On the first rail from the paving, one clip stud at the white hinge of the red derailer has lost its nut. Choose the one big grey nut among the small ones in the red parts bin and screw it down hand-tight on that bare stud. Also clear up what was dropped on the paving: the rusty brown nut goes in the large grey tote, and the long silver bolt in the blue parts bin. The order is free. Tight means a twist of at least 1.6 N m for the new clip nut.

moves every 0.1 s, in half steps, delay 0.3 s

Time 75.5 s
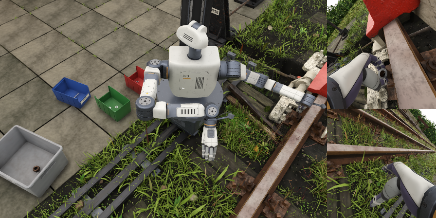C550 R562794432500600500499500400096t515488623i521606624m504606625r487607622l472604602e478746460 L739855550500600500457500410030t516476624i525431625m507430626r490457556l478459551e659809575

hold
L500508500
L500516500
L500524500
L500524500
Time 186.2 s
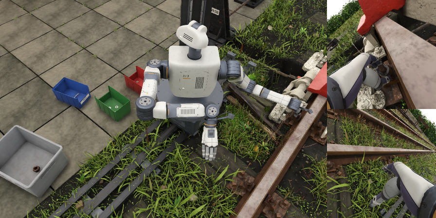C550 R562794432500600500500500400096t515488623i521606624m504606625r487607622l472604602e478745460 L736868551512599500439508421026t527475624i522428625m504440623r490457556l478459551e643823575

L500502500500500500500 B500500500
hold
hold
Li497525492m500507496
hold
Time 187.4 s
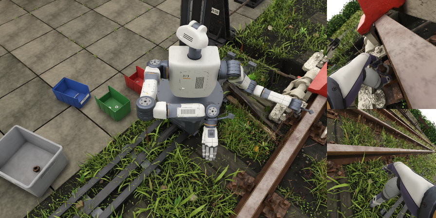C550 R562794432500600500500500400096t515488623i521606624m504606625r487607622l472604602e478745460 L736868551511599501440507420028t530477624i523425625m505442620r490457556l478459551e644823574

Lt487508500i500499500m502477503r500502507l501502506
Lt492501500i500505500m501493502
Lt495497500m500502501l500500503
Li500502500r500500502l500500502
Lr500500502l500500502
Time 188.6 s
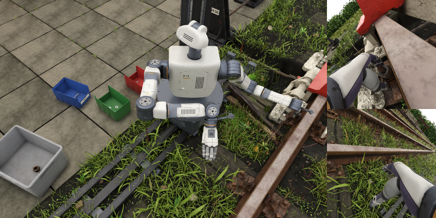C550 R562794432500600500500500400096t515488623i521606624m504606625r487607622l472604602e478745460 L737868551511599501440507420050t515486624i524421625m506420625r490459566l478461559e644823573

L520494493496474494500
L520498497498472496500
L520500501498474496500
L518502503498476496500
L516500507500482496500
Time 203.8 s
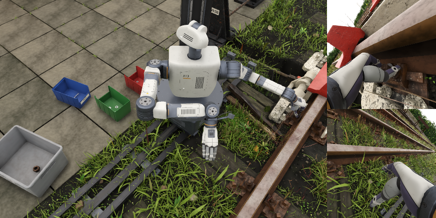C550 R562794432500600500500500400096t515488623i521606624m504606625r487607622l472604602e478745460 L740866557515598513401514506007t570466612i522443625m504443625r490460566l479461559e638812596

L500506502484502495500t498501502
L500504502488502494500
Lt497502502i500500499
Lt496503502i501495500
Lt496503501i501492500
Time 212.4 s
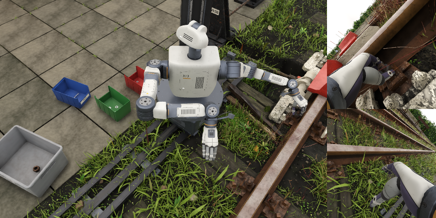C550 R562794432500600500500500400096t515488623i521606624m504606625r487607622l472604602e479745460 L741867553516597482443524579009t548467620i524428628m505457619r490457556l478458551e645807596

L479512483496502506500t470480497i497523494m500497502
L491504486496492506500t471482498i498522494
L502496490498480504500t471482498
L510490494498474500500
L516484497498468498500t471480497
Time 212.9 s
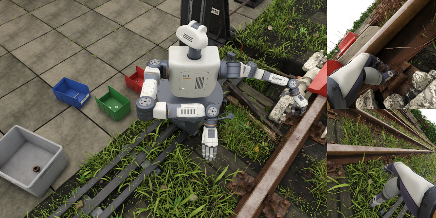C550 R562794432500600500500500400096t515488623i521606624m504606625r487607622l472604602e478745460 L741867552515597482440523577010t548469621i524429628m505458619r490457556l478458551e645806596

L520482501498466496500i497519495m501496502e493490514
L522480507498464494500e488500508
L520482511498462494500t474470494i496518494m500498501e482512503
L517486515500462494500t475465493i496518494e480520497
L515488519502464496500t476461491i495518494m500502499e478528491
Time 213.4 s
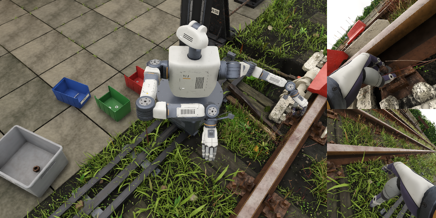C550 R562794432500600500500500400096t515488623i521606624m504606625r487607622l472604602e478745460 L742866552517597485422523558019t545480623i526435627m505457620r490457556l478458551e642805600

L513490521504464496500t477456489i496519493m500503498e477536483
L511492520504464496500m500503498
L511492520502472496500t477456489
L513492517502486496500t477457490i497513495m500500501
Lt477459491i497512495m500498501
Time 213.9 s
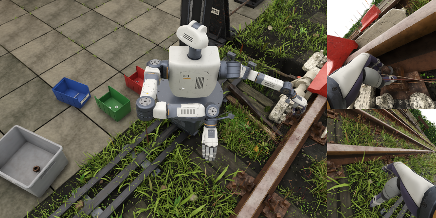C550 R562794432500600500500500400096t515488623i521606624m504606625r487607622l472604602e478745460 L742866554521597492407522530019t543484624i524441625m505458619r490457556l478458551e634814597

Lt476461492i498511496m500497501
Lt476463493i499509497m500497501
L516492511504500496500t475464494
L518492501504512496500t476463494
L520490491504528496500
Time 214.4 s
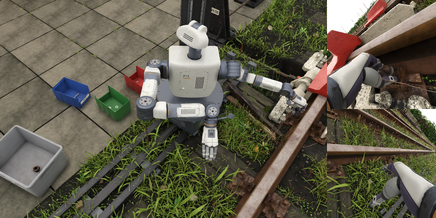C550 R562794432500600500500500400096t515488623i521606624m504606625r487607622l472604602e478745460 L742866555521597492406522525020t543485624i524442625m505456620r490457556l478458551e633816595

L519490485502534496500
L519490481500536496500e541456512
L515492481500534496500e530480497
L515492481500534494500t476460492m500501500e526492489
L511494482498534494500
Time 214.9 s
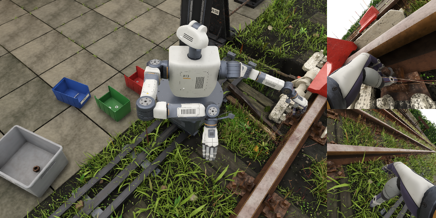C550 R563794432500600500500500400096t515488623i521606624m504606625r487607622l472604602e479745460 L743866552519598490413521544022t543487624i523443625m505455621r490457556l478458551e639807600

L511494484498530494500t476458492i500511496
L514494489498520494500t479453489i498514495m500503498
L514494489500510496500t479453488i497515494m500504497
Li497514494m500503498
Lt477454489
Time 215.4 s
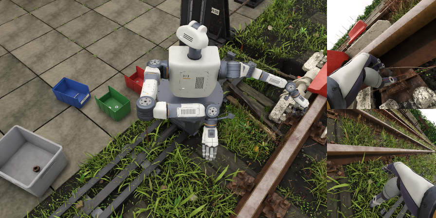C550 R562794432500600500500500400096t515488623i521606624m504606625r487607622l472604602e479746460 L743866550517597484426523563021t543485624i524442626m505457621r490457556l478458551e642807598

Lt477456490i497513495m499502498
L514490493t476457491i497512496m499501499
L520486499500500500500t476458491
L528484507500498500500i498512495
L533482517500496498500
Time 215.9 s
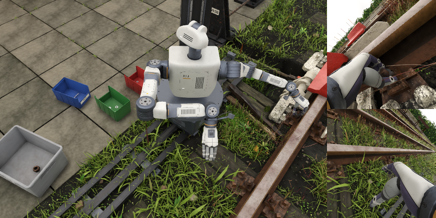C550 R562794432500600500500500400096t515488623i521606624m504606625r487607622l472604602e478746460 L743866550517597484427523564020t544485624i523442626m506457621r490457556l478458551e642807597

L535482523502494498500
L537480529502492496500
L535480527t474456491i498513495
hold
Lt488467489i500503499m500496500
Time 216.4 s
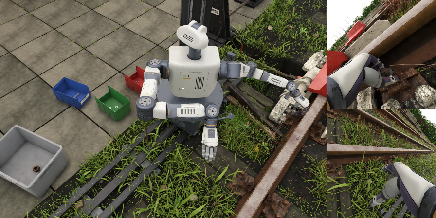C550 R562794432500600500500500400096t515488623i521606624m504606625r487607622l472604602e478746460 L744866552516598485425522562020t550486622i523444625m505458620r490457556l478458551e643806597

Lt494487495i499504499m501493502
Lt492505503i501496502m501480508r500502507l501502506
L502498498m502478509
L496492500m502477508
L494486502m502479506r500500502
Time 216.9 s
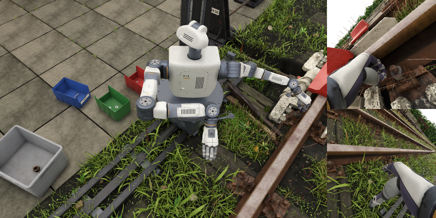C550 R563794432500600500500500400096t515488623i521606624m504606625r487607622l472604602e479746460 L748864556518597485424523561000t519457622i523446624m505457619r490458557l478459552e645806597

Lm502482504r500500502l500500502
Lm501487503r500500502
Lr500500502l500500502
L500500500500500500500m500492501r500500502
Lm500493501
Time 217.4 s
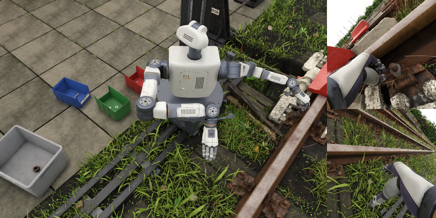C550 R562794432500600500500500400096t515488623i521606624m504606625r487607622l472604602e478746460 L746863558518597485424523561005t515462624i524444625m507439627r490459564l479460558e643805599

Lm500496500
Lm500499500l500501500
Lm499500500
Lt509501501i497507498m497505499
Lt516502500m497512497
Lt516501500i498505498m498512498
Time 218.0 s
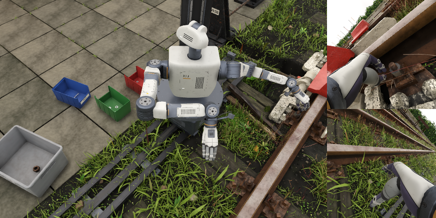C550 R562794432500600500500500400096t515488623i521606624m504606625r487607622l472604602e478746460 L746863558519597485424524561006t515462624i524444625m507437627r490459566l478461559e642806599

Lt514501499m499509498
Lt512500498m500501500
Lt511500498m500496501
Lt507500498
Lt502499499
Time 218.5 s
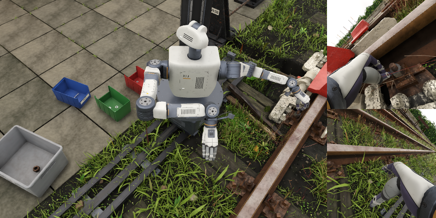C550 R562794432500600500500500400096t515488623i521606624m504606625r487607622l472604602e478746460 L746863558518597485424523561000t536465624i521450623m504450624r490459566l478461559e643805599

Lt501499499
hold
Lt501498499
hold
Lt501497500
Lt499499501
Lt501497500
L500500498t501497500
Lt501497499
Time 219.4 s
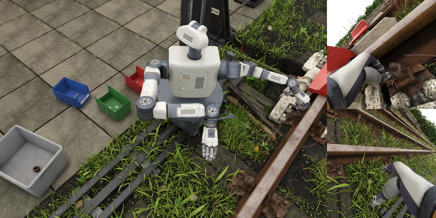C550 R562794432500600500500500400096t515488623i521606624m504606625r487607622l472604602e478746460 L746863558518597485424523561001t537465624i521450623m504446625r490459566l478461559e643805599

hold
Lt501497498
Lt501498498
Lt501499498
Lt501500499
Lt502502500
Lt502503501
Lt502504502
Lt502504502
hold
L500500500500498500500t501500501
L500490500498492502500t501497500
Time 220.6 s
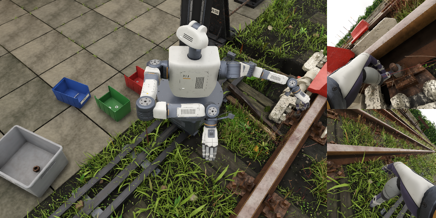C550 R562794432500600500500500400096t515488623i521606624m504606625r487607622l472604602e478746460 L746863558518597485424523561003t536466625i521450623m504446625r490459566l478461559e643805599

L498478500498484502500t501493498e488498510
L494472498500474502500t501491496e481502513
L490474496502468504500t504496497e474514507
L490480496508464504500t509502498e476526495
L488488496512462504500t510504499e477534485
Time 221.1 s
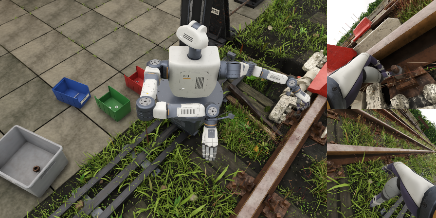C550 R562794432500600500500500400096t515488623i521606624m504606625r487607622l472604602e478745460 L746859558518597487418523552000t537461624i521450623m504446625r490459566l478461559e641805600

L486492495514462501500t506507501
L486496495514464501500t504507501
L486498497514466503500t508502498
L486498497512468504500t506499498
L490498496510474502500t503497498
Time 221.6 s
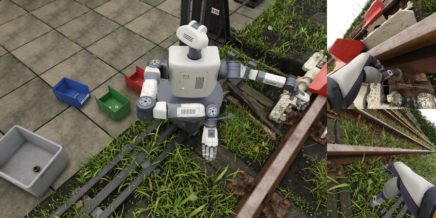C550 R562794432500600500500500400096t515488623i521606624m504606625r487607622l472604602e478745460 L742856557518598502405517525002t545466623i521450623m504446625r490459566l478461559e635813597

L494498498508480502500t507497497
L496500500t509498496
Lt510499496
Lt509499496
Lt508499497
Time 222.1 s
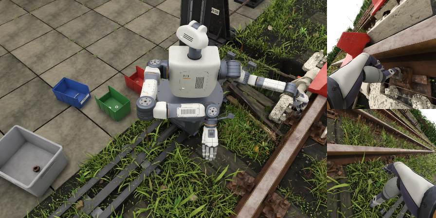C550 R562794432500600500500500400096t515488623i521606624m504606625r487607622l472604602e478745460 L740855557515598513401514506000t557463618i521450623m504446625r490459566l478461559e635818591

Lt502500499
Lt502500499
Lt501500499
hold
hold
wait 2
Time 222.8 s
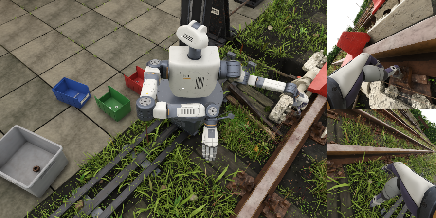C550 R562794432500600500500500400096t515488623i521606624m504606625r487607622l472604602e478745460 L740856557514598513401514506000t567462614i521449624m504446625r490459566l478461559e635818591

hold
hold
hold
Lt501500500i500495503
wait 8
L500508500494500498500
L502518502488502494500
L502530504486502493500
L502536502486502493500
L500540500490502496500
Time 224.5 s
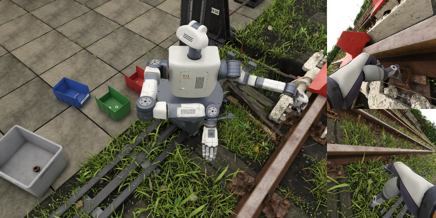C550 R562794432500600500500500400096t515488623i521606624m504606625r487607622l472604602e478745460 L740857557516598509401515506002t568462614i521445626m504446625r490459566l478461559e634819591

L500536500
L500528500
L500522500
Lt499499500
Lt497499500
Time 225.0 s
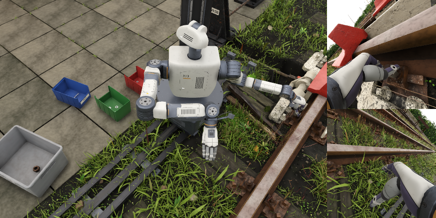C550 R562794432500600500500500400096t515488623i521606624m504606625r487607622l472604602e478745460 L740866557519598502402519506001t569462613i521445626m504446625r490459566l478461559e630822589

L500504502t499499498i500501499
Lt500499498
L500502502500500500500t501499499i501501499
Lt502500500
Lt502500501
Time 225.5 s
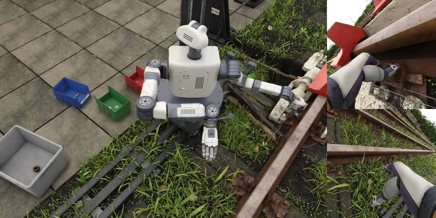C550 R562794432500600500500500400096t515488623i521606624m504606625r487607622l472604602e478745460 L740868557519598502402519506000t571461610i521446625m504446625r490459566l478461559e630823589

L500502498t480501510i502500500m502501499
L498504496498500500500t456498513i501502499m502503498r500500497l501499498
L498506498496500500500t446499511i501501500l501499497
L496510500t452500509i501500500m501499500r500500497
Lr500500497l500500498
Lr500500497l500500498
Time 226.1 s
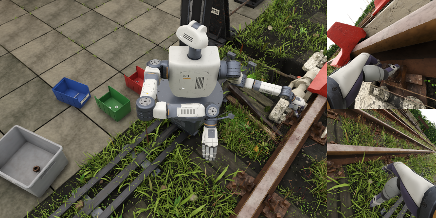C550 R562794432500600500500500400096t515488623i521606624m504606625r487607622l472604602e478745460 L741867556519598500402519505000t565460614i522447625m505448624r490459565l479461558e630823588

Lt452495509i501501499m500500499r500500497l500500498
Lm500501499r500500497l501499498
Lt452494508l501499498
Lt459495509m500501500r500500498l500500498
L496510500500506500500t459497509i502500500m500499500r500500501l501500500
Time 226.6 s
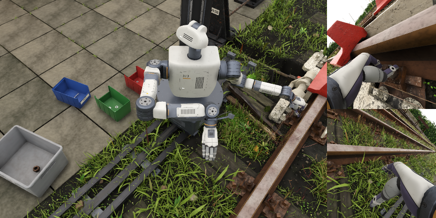C550 R562794432500600500500500400096t515488623i521606624m504606625r487607622l472604602e478745460 L740867556519598499402519503000t565461613i521446624m506447623r490460559l479460554e630823588

L496510494498508500500t454502511i501496501m500494502r500500504l500500503
L496510490496508498500t457507512i502493501m500491502l500501504
L496510488494510498500t455508511i502492501
Lt449509511i504491501r500500502
Lt443510510i505491502r500500502l500500502
Lt452508505i504498500r500500502
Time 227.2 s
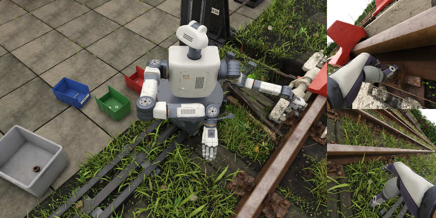C550 R562794432500600500500500400096t515488623i521606624m504606625r487607622l472604602e479745460 L740867555519598496402519504002t563460613i520445624m506441625r490460562l479460556e630823589

L493522524t460508502i502502500r500500502
Lt462510502i500503500r500500502l500500502
L495522530510500504500t472500501i498504499m500504498
L499518530518496505500t479484496i497511496m500511495r500500498l501500499
L503516528524494505500t483471488i497517493m499517492l501500497
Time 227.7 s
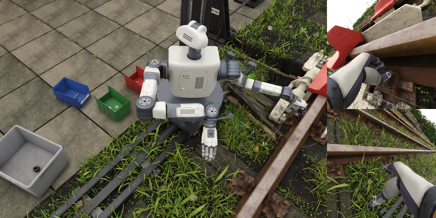C550 R562794432500600500500500400096t515488623i521606624m504606625r487607622l472604602e478745460 L741865549520597491402521507012t538464622i525436626m506437626r490460565l478461558e631823587

L507512528528494503500t484467484i497519492m499519490r500500497
L509508528524496503500r500500497l501500497
Lt482474488i496516493m498515492r500500497
Lt480479491i496513494m496513493r500500497l500500498
Lt479483494i497511495m497511495r500500497l500500498
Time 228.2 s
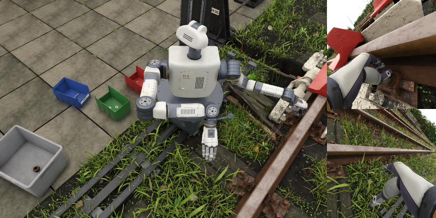C550 R562794432500600500500500400096t515488623i521606624m504606625r487607622l472604602e478745460 L741865550519598503402519506001t541457619i525441625m508441624r490460563l479461557e633824585

Lt479488496i498509496m499509495l500500498
Lt490490497i499508496m500508496r499499498
Lt505490495
hold
Lt504490495r500500499
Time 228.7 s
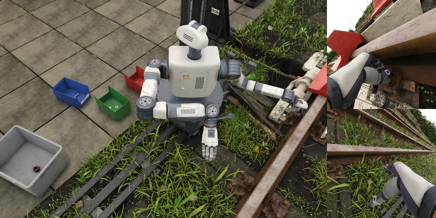C550 R562794432500600500500500400096t515488623i521606624m504606625r487607622l472604602e478745460 L741865549520598504402520507000t540457619i523441625m506442624r490460559l479461553e633824585

Lt502500500i499504499m499500500
Lt502502501i499503500m500496502
L498506508502498502500t502504501i500502499m500501499
Lt502505502i500501500
Lt501507502i500499500
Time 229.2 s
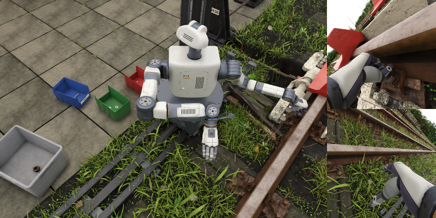C550 R563794432500600500500500400096t515488623i521606624m504606625r487607622l472604602e479745460 L742866553518598508402518506000t554449613i523443624m506447622r490459558l479461553e634823585

hold
Lt514504494
hold
Lt513501494
Lt511498493
